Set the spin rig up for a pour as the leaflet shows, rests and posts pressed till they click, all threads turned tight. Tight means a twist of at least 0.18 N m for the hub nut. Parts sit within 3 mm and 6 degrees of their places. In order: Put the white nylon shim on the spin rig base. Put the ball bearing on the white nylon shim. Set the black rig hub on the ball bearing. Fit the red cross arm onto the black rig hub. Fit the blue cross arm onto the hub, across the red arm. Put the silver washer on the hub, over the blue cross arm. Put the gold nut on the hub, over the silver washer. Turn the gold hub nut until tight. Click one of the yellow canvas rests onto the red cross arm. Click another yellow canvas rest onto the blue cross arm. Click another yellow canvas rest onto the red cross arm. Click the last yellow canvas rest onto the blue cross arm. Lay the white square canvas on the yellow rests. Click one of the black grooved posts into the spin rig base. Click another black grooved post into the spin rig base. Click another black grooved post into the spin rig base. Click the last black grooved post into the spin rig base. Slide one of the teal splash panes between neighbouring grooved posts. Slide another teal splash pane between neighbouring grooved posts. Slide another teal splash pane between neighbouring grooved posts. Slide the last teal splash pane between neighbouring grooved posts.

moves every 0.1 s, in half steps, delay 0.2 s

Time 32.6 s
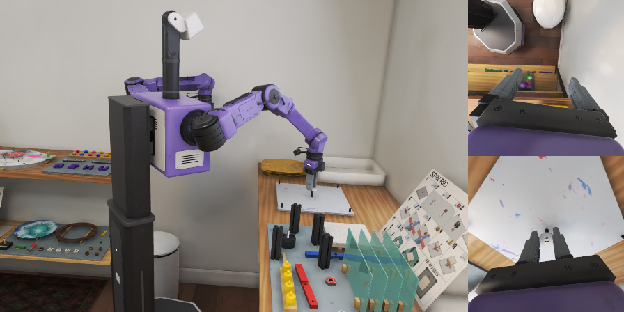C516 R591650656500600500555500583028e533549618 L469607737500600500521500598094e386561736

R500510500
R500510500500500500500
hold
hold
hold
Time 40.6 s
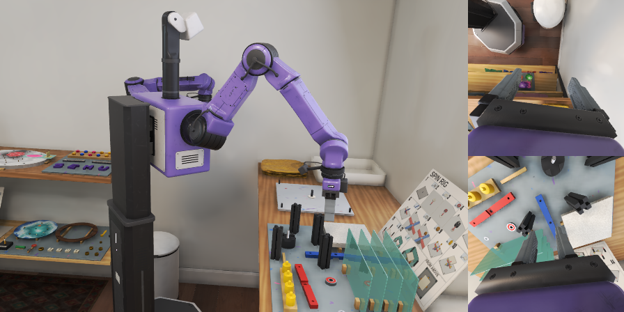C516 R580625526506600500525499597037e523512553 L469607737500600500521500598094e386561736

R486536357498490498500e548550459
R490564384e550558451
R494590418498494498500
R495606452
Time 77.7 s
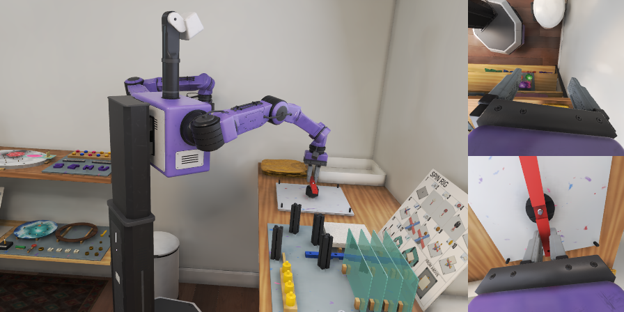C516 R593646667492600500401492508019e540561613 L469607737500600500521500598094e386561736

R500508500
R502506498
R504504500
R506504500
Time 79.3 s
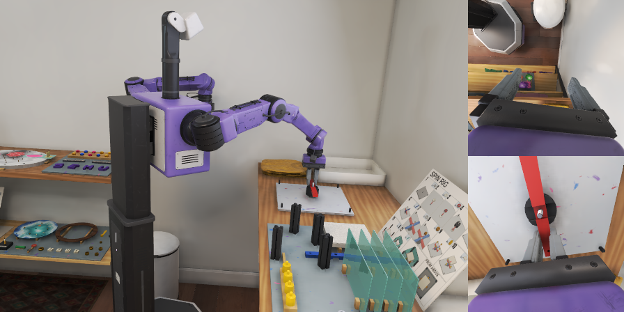C516 R594649667500600500400500507019e539558615 L469607737500600500521500598094e386561736

hold
hold
hold
hold
R498502500500500500513
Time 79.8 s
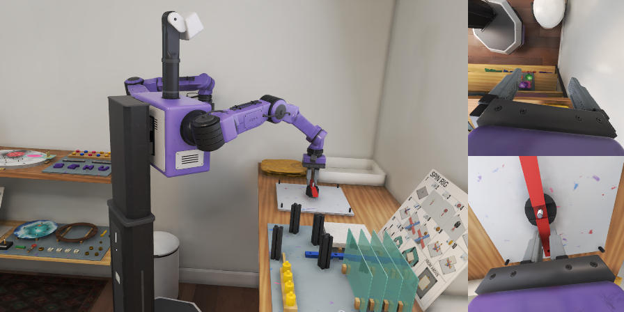C516 R594649667500600499400500507019e539558615 L469607737500600500521500598094e386561736

hold
R500502500
hold
R500492500
R500478498
R500450500
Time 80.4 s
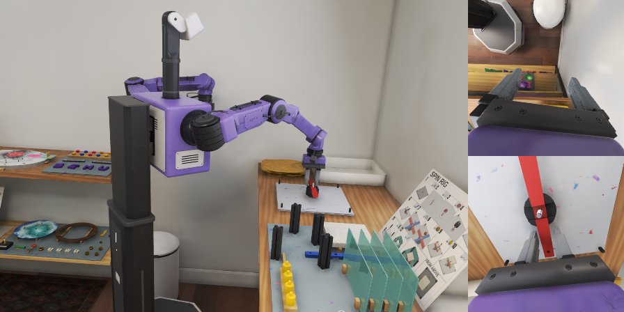C516 R593649667500600499400500507032e539558615 L469607737500600500521500598094e386561736

R500418500
R500398494500502500500
R497392484500506500500
R492408458500514500500
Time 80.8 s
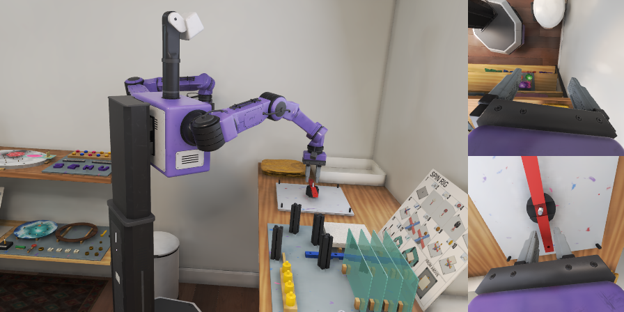C516 R594642667500600500400500507032e538552613 L469607737500600500521500598094e386561736

R486432423502526500500e474398459
R480458387502538500500
R475478361502546500500
R474490349502550500500
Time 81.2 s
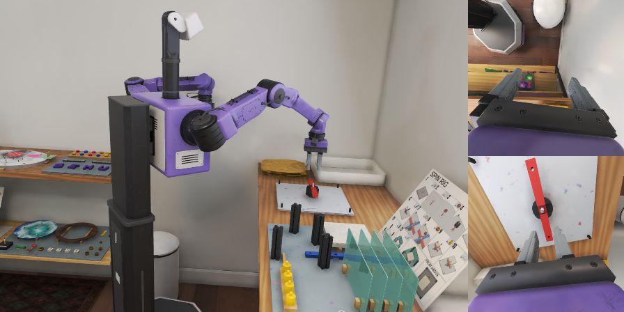C516 R593628660500600500401500514032e534537608 L469607737500600500521500598094e386561736

R472496345502552502500
R472500343502552502500
R472500345500554500500
R472502345500552500500
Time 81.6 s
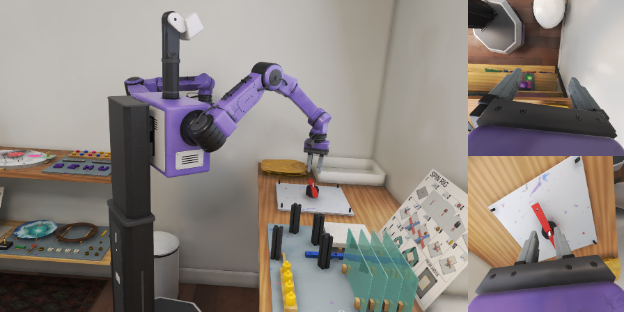C516 R590626641501600502407501536032e531526600 L469607737500600500521500598094e386561736

R472500345500552500500
R472500345500552500500
R474500345500554500500
R474500345500554498500
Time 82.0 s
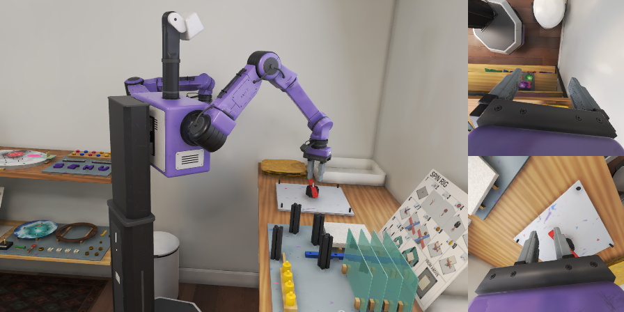C516 R585626615502600502422500562032e526516588 L469607737500600500521500598094e386561736

R474500345500552498500
R472500345500552498500
R472500345500552498500
R472500345500552498500
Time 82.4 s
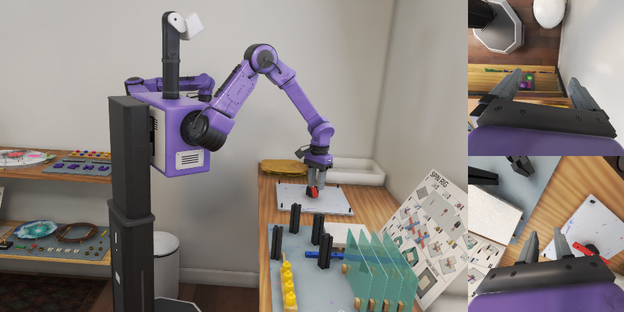C516 R582626595503600502439500579032e523512581 L469607737500600500521500598094e386561736

R474500345500552498500
R474500345500552498500
R474500343500552498500
R474504347500552498500e498498454
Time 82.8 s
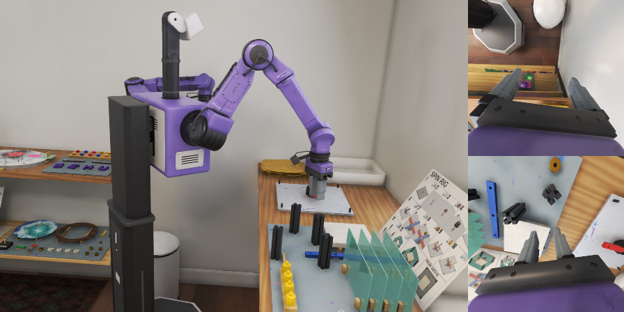C516 R579626572505600502463500593032e520509571 L469607737500600500521500598094e386561736

R474512351498550498500e506504456
R479528373498542498500e518514459
R485548407498530498500
R491560442498518500500
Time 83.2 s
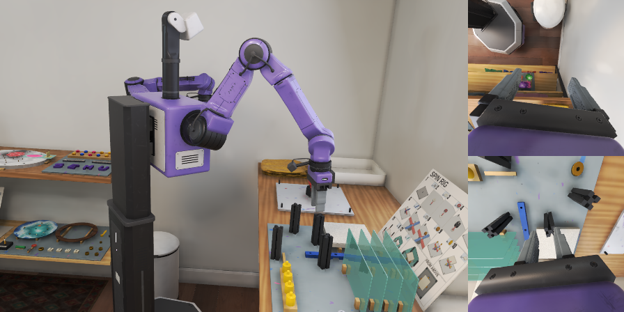C516 R575627546506600501492499600032e519509561 L469607737500600500521500598094e386561736

R494558470
R499542486
R500524496
hold
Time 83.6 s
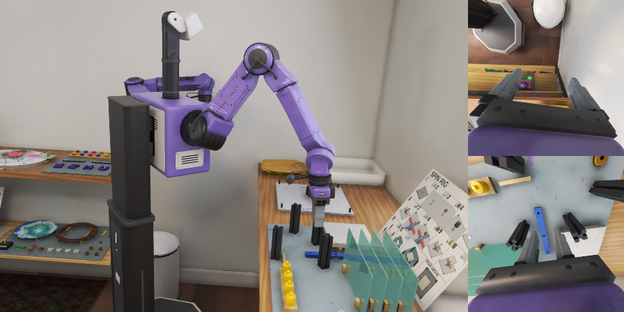C516 R573635537507600500503500600032e525513556 L469607737500600500521500598094e386561736

hold
hold
hold
hold
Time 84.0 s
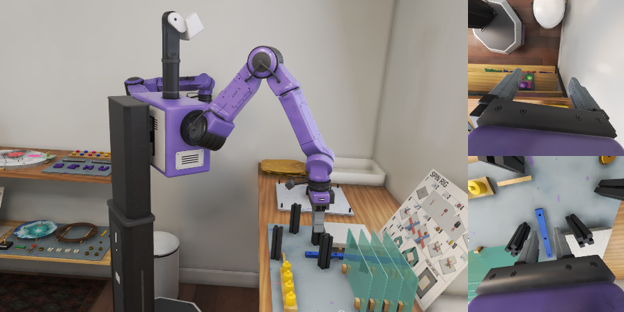C516 R573637537507600500503500600032e526514556 L469607737500600500521500598094e386561736

hold
R500512500500500500521
R498528500
R498550498
R500568498
R500580498
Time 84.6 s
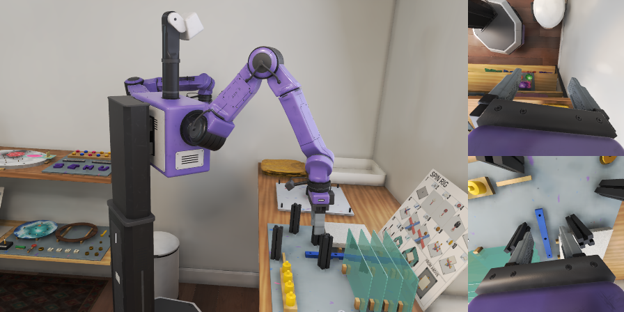C516 R573639537507600500503500600053e527514556 L469607737500600500521500598094e386561736

R500584500500500498500
R498576500
R498562500
R498546500
